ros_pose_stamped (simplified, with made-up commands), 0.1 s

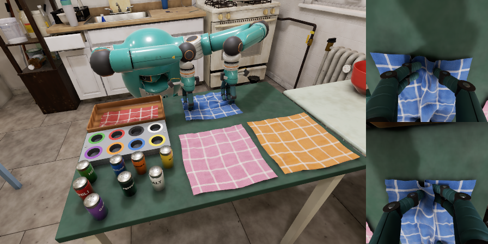R 440 122 18, 3 -1 -100, -100 3 -3, 13, tips 0 -14 145, 12 15 146, -12 17 147. L 442 306 18, 3 0 -100, 100 -2 3, 25, tips 0 21 145, 12 -19 146, -12 -24 147. Base. Camera 1132 -20 480, -78 12 -61, 20 98 -6
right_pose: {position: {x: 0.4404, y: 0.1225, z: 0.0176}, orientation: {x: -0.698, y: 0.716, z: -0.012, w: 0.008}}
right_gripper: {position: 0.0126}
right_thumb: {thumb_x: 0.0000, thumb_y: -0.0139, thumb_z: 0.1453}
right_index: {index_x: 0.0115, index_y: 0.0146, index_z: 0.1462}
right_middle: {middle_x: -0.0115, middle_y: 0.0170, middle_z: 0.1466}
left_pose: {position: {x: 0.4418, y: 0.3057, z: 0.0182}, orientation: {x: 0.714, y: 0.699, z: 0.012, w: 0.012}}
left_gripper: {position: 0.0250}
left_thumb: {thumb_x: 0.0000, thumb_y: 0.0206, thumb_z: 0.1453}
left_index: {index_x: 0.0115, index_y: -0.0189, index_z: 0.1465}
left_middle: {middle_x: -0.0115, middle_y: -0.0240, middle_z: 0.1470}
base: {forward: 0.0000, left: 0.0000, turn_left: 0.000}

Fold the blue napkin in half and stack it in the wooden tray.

right_pose: {position: {x: 0.4457, y: 0.1220, z: 0.0151}, orientation: {x: -0.697, y: 0.717, z: -0.013, w: 0.008}}
right_gripper: {position: 0.0058}
right_thumb: {thumb_x: 0.0000, thumb_y: -0.0090, thumb_z: 0.1453}
right_index: {index_x: 0.0115, index_y: 0.0106, index_z: 0.1462}
right_middle: {middle_x: -0.0115, middle_y: 0.0160, middle_z: 0.1465}
left_pose: {position: {x: 0.4471, y: 0.3063, z: 0.0162}, orientation: {x: 0.713, y: 0.700, z: 0.014, w: 0.015}}
left_gripper: {position: 0.0175}
left_thumb: {thumb_x: 0.0000, thumb_y: 0.0156, thumb_z: 0.1453}
left_index: {index_x: 0.0115, index_y: -0.0139, index_z: 0.1465}
left_middle: {middle_x: -0.0115, middle_y: -0.0226, middle_z: 0.1468}
base: {forward: 0.0001, left: 0.0001, turn_left: 0.000}
